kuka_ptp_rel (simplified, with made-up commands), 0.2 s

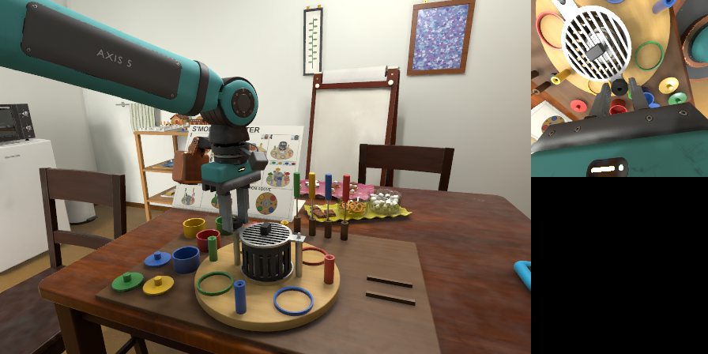R joints 22 -12 119 0 72 -98, 490 -176 126, 0 -1 -100, -97 24 -1, 33. Camera 36 -459 359, 87 41 -27, 42 -91 -3

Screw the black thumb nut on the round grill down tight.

PTP_REL {A1 0.07, A2 0.03, A3 -0.03, A4 0.14, A5 -0.04, A6 -23.57}
